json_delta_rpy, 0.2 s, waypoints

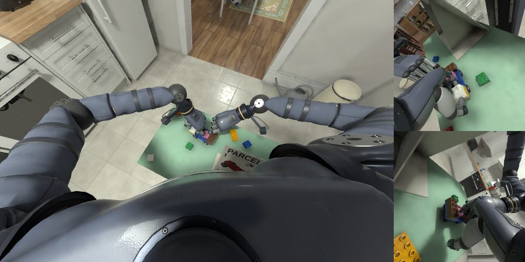R 338 -164 63, 24 29 -93, -32 93 21, 52, tips 15 1 124, 15 93 125, 6 44 74, -10 40 66, -21 39 60. L 355 -52 57, 7 11 -99, 68 72 13, 16, tips 17 -24 108, 17 -66 108, 6 -45 63, -10 -43 56, -22 -42 51. Base. Head -13 67. Camera 106 -12 654, 38 -8 -92, -22 -98 0

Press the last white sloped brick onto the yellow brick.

{"right": {"position": {"x": 0.3, "y": -1.0, "z": -3.2}, "rotation": {"roll": -0.6, "pitch": 0.0, "yaw": -0.1}, "grip": 0.53, "thumb": {"thumb_x": 0.1, "thumb_y": -0.4, "thumb_z": 0.1}, "index": {"index_x": 1.4, "index_y": -2.1, "index_z": 1.2}, "middle": {"middle_x": 0.7, "middle_y": 0.0, "middle_z": 0.1}, "ring": {"ring_x": -0.1, "ring_y": 0.2, "ring_z": -0.8}, "little": {"little_x": 0.2, "little_y": -0.5, "little_z": -0.2}}, "left": {"position": {"x": 0.3, "y": -0.2, "z": -0.7}, "grip": 0.20, "thumb": {"thumb_x": 0.0, "thumb_y": 3.0, "thumb_z": 0.0}, "index": {"index_x": 0.0, "index_y": -2.0, "index_z": 0.0}, "middle": {"middle_x": 0.0, "middle_y": 0.0, "middle_z": 0.1}, "ring": {"ring_x": -0.3, "ring_y": 0.5, "ring_z": 0.3}, "little": {"little_x": 0.4, "little_y": 0.2, "little_z": 0.5}}}
